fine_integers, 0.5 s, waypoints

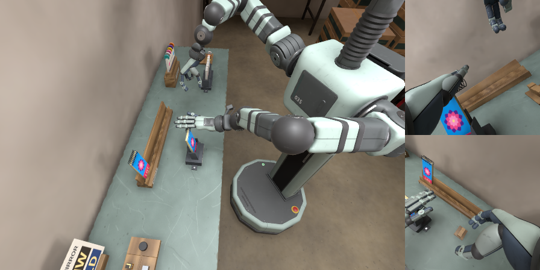R 420 -324 218, -10 45 -89, 81 -48 -34, 50, tips 13 8 105, 20 70 105, 5 71 106, -8 33 55. L 471 -198 114, 35 -44 -83, -82 28 -50, 25, tips 47 -87 62, 22 -120 81, 3 -129 86, -14 -122 81. Base. Camera 648 300 758, -24 -55 -80, -92 40 0
42042,-32367,21799,-23624,-12542,-1675,4998,1285,783,10459,1989,7030,10529,528,7052,10556,-835,3333,5524,47086,-19785,11373,-16212,24657,-9031,2461,4654,-8744,6245,2233,-12049,8131,314,-12880,8589,-1367,-12238,8139,0,0,0

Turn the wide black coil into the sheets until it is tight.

42112,-32343,21823,-23625,-12541,-1671,5000,1302,792,10462,1984,7028,10502,524,7072,10559,-832,3330,5463,45193,-18794,12441,-16262,24778,-8968,2466,4658,-8771,6252,2226,-12047,8135,320,-12814,8664,-1527,-12153,8183,-7,7,-1
